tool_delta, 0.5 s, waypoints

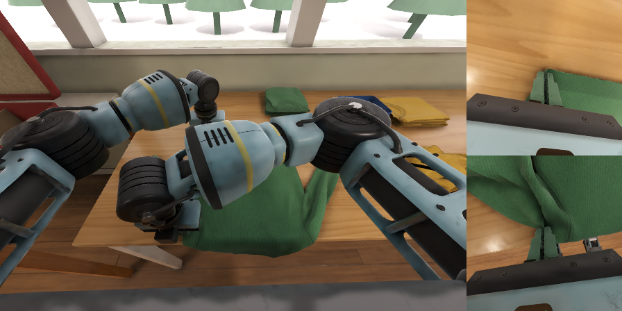R -122 408 108, 0 100 0, 100 0 2, 3. L -82 408 414, 0 100 0, 100 0 2, 4. Base. Head -1 50. Camera 422, 0 76 65, 100 0 0

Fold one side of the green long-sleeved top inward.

R501504499500500501503 L500503502501500500499 B500500500
